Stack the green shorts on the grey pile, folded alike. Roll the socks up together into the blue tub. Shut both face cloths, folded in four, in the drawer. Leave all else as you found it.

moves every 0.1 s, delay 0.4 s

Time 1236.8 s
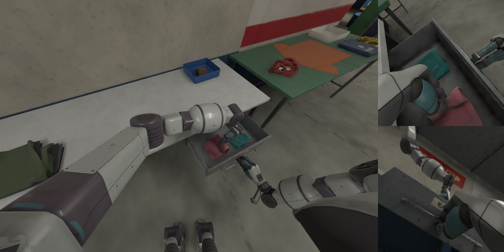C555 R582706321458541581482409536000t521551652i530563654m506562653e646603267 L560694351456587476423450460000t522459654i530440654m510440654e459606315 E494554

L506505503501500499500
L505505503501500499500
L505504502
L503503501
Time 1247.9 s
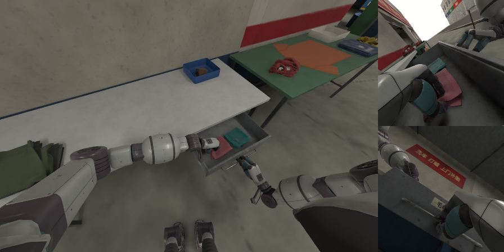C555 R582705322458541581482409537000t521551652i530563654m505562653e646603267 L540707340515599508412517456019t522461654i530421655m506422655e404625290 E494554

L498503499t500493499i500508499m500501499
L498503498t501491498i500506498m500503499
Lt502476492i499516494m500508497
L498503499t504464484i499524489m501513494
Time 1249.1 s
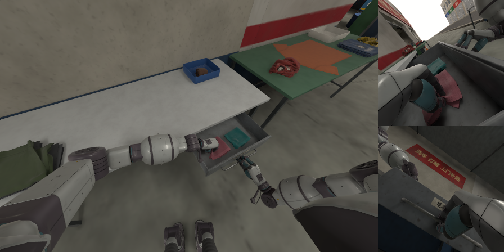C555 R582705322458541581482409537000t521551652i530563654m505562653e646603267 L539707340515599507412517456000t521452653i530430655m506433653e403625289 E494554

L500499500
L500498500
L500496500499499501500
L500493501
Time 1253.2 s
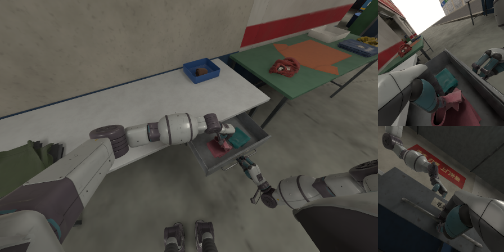C555 R582706321458540581482409536000t521551652i529563654m506562653e646603267 L557685350504600502410504456000t520452653i527430655m506434653e423613307 E494554

L515493509498499503500
L516497509498499504500e524490510
Rm500495497 L516500509499500504500
L515503508499500503500
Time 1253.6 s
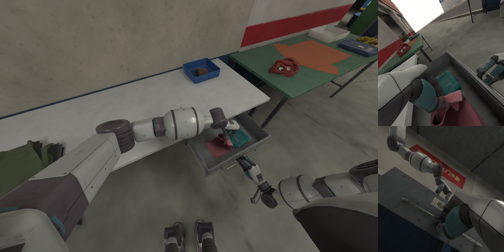C555 R582706321458540581482409536000t521551652i529563654m505562652e646603267 L563680353500600500410500456000t520452654i527431655m506434653e430610311 E494554

L514504507499500503500
Rm501497498 L513504506499500502500
L511505505499500502500
L508507504499500502500
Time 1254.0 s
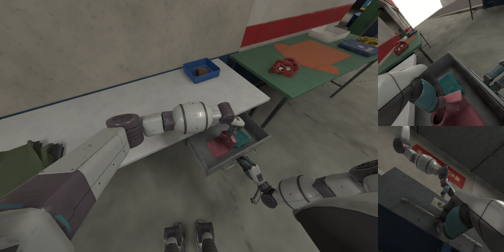C555 R582705321458540581482409536000t521551652i529564654m506562653e646603267 L569678357495600497411494456000t520453654i527431655m506434653e440606315 E494554

Rm500495498 L506506504499500502500
L506507503500500502500
L505507502500500502500
L504507502
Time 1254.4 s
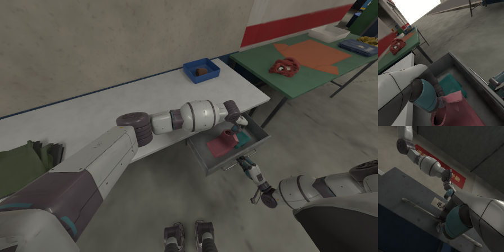C555 R582705321458540581482409536000t521551652i529564654m506562652e646603267 L575680359491599495411490456000t520453654i527431655m506434653e448605316 E494554

L503506502500500501500
L501505501
hold
hold
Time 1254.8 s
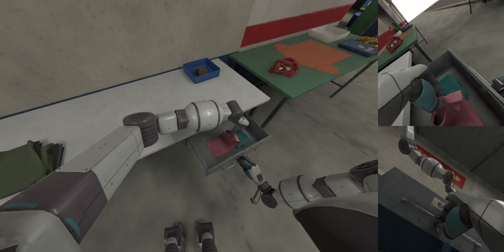C555 R582705321458540581482409536000t521551652i529564654m506562653e646603267 L577683360488599494411487456000t520453654i527431655m506434653e454605316 E494554

hold
L499502498500500499500
L497504497501500498500
L495505497501500497500
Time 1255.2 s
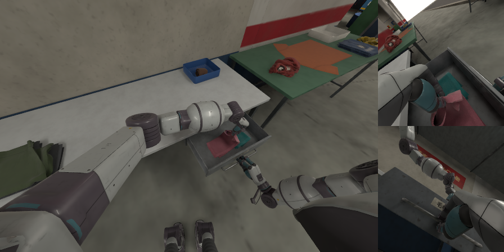C555 R582705321458540581482409536000t521551652i529563654m506562653e646603267 L578685361487599494411486456000t520453654i527431655m506434653e456605315 E494554

L495505497501500496500
L495505496502500496500e487505497
L494505496502500496500
L493506496502500496500
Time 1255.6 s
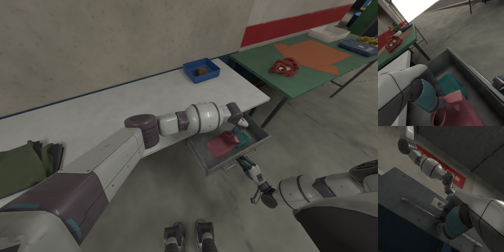C555 R582705321458540581482409536000t521551652i529563654m506562653e646603267 L577686360489599495411488456000t520453654i527431655m506434653e454606315 E494554

L492508495502500495500
L491507495502500495500
L490507494502500495500
L489507494503500495500
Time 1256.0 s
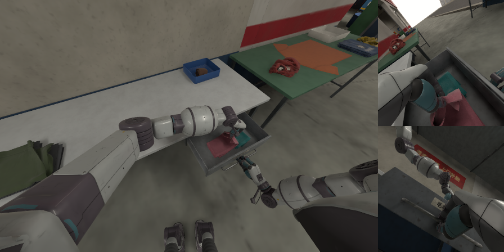C555 R582706321458540581482409536000t521551652i529563654m506562653e646603267 L575688359495600497410495456000t520453654i527431655m506434653e449609313 E494554

L488508493503500495500i502526488
L487507493503500495500
L486507492502500495500
L486507492502500495500
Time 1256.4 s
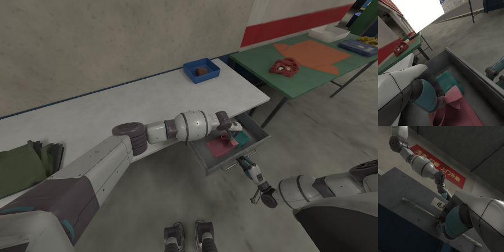C555 R582706321458540581482409536000t521551652i529563654m506562653e646603267 L571692357503600501410503456000t520452654i527431655m506434653e441613310 E494554

L487507493501500496500e482506491
L488507493501500497500e484505492
L488505494502500497500e484505492
L488506493e484506491
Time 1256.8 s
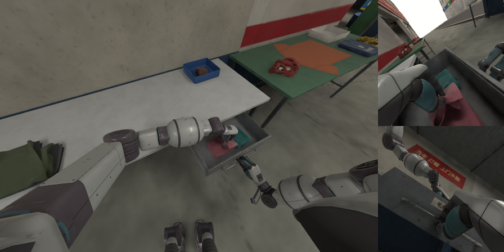C555 R582705321458540581482409536000t521551652i529563654m506562653e646603267 L566695354510599505411511456000t521452653i528430655m506434653e432618305 E494554

L488505493501500498500m500511495e486506491
L490504494
L490504495500500499500
L492503495500500499500i501527488
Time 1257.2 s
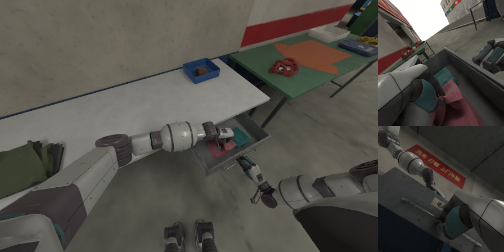C555 R582705321458540581482409536000t521551652i529563654m506562653e646603267 L561697351514599507412516456000t521452653i528430655m506433653e425621301 E494554

L492503496
L493502497
L494502497500500499500
L494502496
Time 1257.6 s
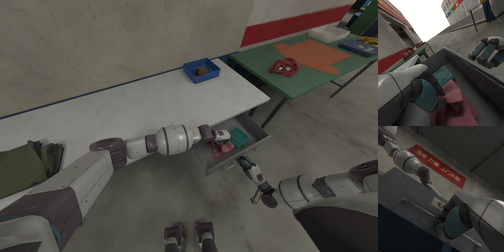C555 R582705321458540581482409536000t521551652i529563654m506562653e646603267 L556699349516598507412518456000t521452653i528430655m505434653e419623298 E494554

L495502497
L497501499
L499500499
hold
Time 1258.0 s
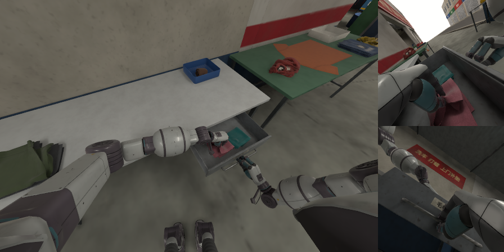C555 R582705321458540581482409536000t521551652i529563654m506562653e646603267 L554700347517598508412519456000t521452653i529430655m505434654e416624296 E494554

hold
hold
L498500500
L497501499500501501500
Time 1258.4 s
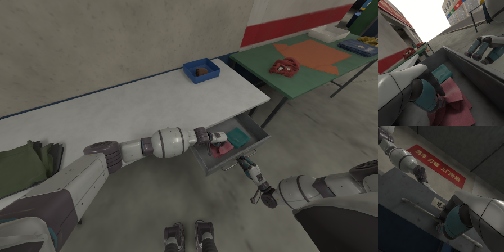C555 R582705321458540581482409536000t521551652i529563654m506562653e646603267 L552701347517598508412519456000t521452653i529430655m505434654e415624295 E494554

L495501498
L495502497500501502500
L494504497
L495504497500501501500t505462482
L495505497
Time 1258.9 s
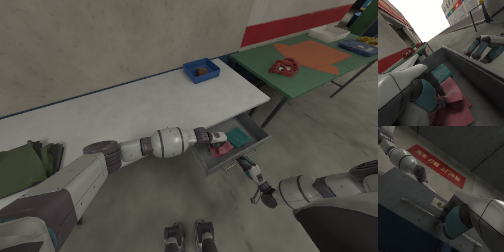C555 R582705321458540581482409536000t521551652i529563654m506562653e646603267 L552701347517598507412518457000t521452653i529430655m505434654e414624295 E494554

L496504497
L497505498
L498504499500500501500
hold
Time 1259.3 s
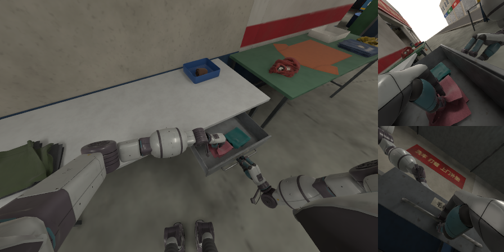C555 R582705321458540581482409536000t521551652i529563654m506562653e646603267 L549702345515599507411516458000t521452653i529430655m505434654e413623295 E494554

hold
hold
L498500499t504467485i500523490m501507496
L497500498499500500500t502488494i501506496m500494499
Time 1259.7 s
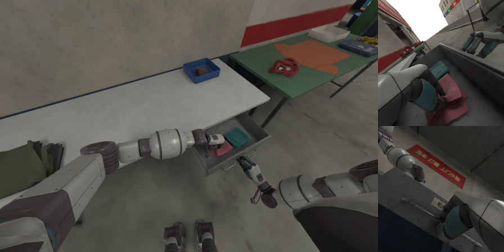C555 R582705321458540581482409536000t521551652i529563654m506562653e646603267 L548704345514599507411516458000t521452653i529430655m505434654e412624295 E494554

L497500498499500501500t501514499i502485499m500485500
L498499498t501524500i503481499m500478501
L498499498500500501500t501526501i501479500m501478502
L497500498499500501500t500514500i500488500m500488501
L497500498t500504500i500497500m500496500
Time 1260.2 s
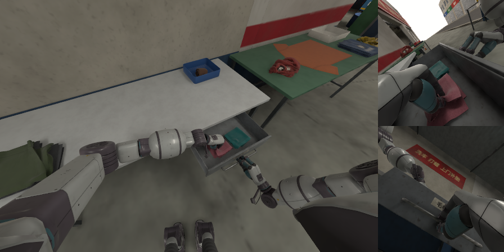C555 R582705321458540581482409536000t521551652i529563654m506562653e646603267 L547704344514599506411515458002t521452653i528429655m505431653e411624295 E494554

L497499499t500499500
L498499498499500501500
L498499498
L498500498500500501500
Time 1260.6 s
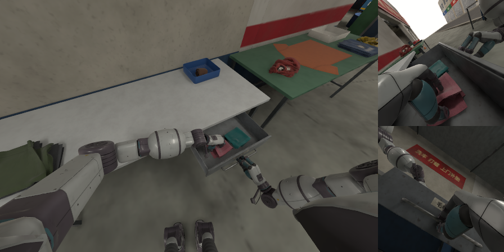C555 R582705321458540581482409536000t521551652i529563654m506562653e646603267 L546704343512599506410514458048t522476653i530408654m506408655e411623295 E494554

L497500498500500501500
L497500498499500501500
L497500499
L499500499
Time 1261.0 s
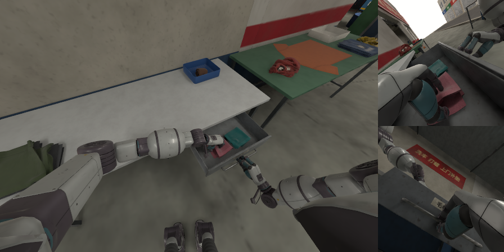C555 R582705321458540581482409536000t521551652i529563654m506562653e646603267 L545704343511599505410512458046t522476653i530409654m506408654e410622295 E494554

hold
hold
hold
L499495500500500501500
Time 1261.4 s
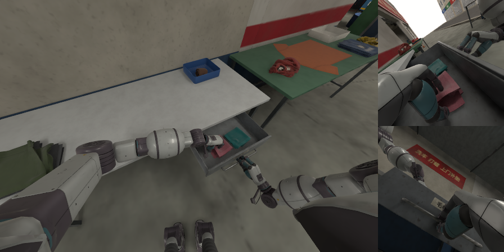C555 R582705321458540581482409536000t521551652i529563654m506562653e646603267 L543704342510599504410511458046t522476653i530409654m506408654e409622295 E494554

L499489499
L499484499500500501500e497492506
L499483499e497490507
L499479500499500502500e496490507
L498477498e496491507
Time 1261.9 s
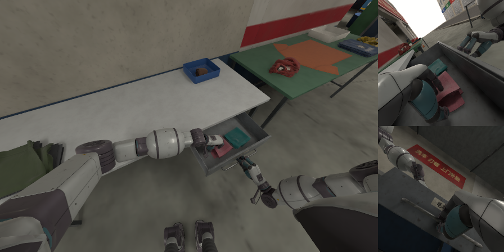C555 R582705321458540581482409536000t521551652i529563654m506562653e646603267 L543702342509599504410510458046t522476653i530409654m506408654e409622295 E494554

L497475497499499502500e494490507
L497473496499499502500
L497473495499500502500
L496476494499500502500
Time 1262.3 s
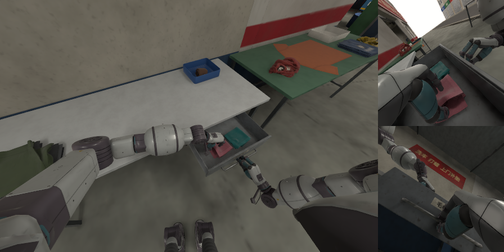C555 R582706321458540581482409536000t521551652i529563654m506562653e646603267 L543694342507600503410508457046t522476653i530409654m506408654e407619297 E494554

L496479495
L496482495499499501500
L497485495
L498488496499500501500
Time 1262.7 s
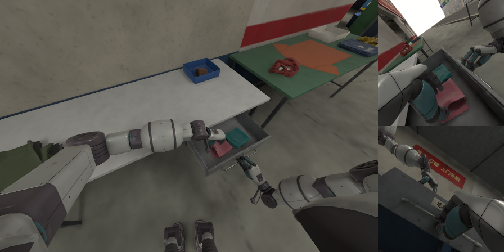C555 R582705321458540581482409536000t521551652i529563654m506562653e646603267 L541683340505600503410505457046t522476653i530409654m506408654e404614300 E494554

L499494498
hold
L500500499
hold
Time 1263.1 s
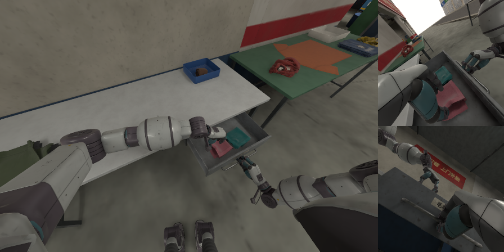C555 R582705321458540581482409536000t521551652i529563654m506562653e646603267 L539676337504600502410504456046t522476653i530409654m506408654e402612301 E494554

L500500500
L502503501501500499500
L504507503502500497500
L506511503503500495500
L506514504504500493500
L507518504504500492500e499514487
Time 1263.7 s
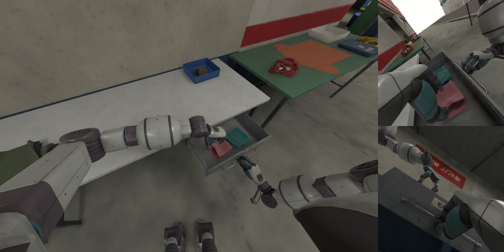C555 R582705321458540581482409536000t521551652i529563654m506562653e646603267 L539675337503600501410503456046t522476653i530409654m506408654e402611301 E494554

L507519505504500492500
L506521505505500491500
L505522504505500491500
L504520503504500492500
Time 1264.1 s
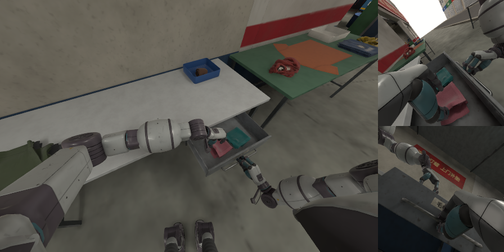C555 R582705321458540581482409536000t521551652i529563654m506562653e646603267 L542679339510599505411511456046t522475653i530409654m506408654e402615298 E494554

L503516504504500493500
L502514502503500495500
L501511502502499496500
L501506500
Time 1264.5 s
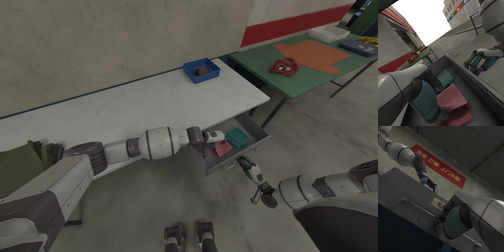C555 R582705321458540581482409536000t521551652i529563654m506562653e646603267 L545688341522597511413524457046t522475653i530409654m506408654e402622291 E494554

L500503500501500499500
L500500500
hold
hold
